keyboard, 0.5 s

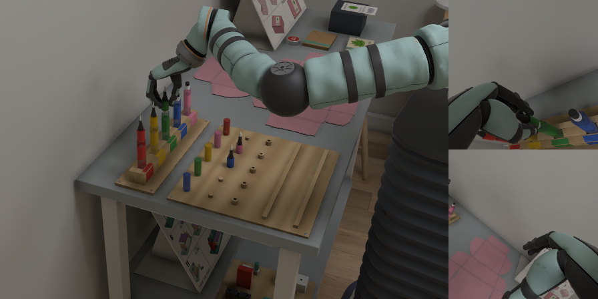R 302 342 1406, 0 100 0, -87 0 50, 81, tips 13 -10 103, 18 89 104, 3 90 105. L -99 638 1129, 0 100 0, 99 0 14, 10, tips 13 -27 105, 20 -49 105, 5 -50 105. Base. Camera 765, 3 56 83, 100 -5 0

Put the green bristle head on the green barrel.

L> d1 f3 e4 x10 thumb 0 -1 0
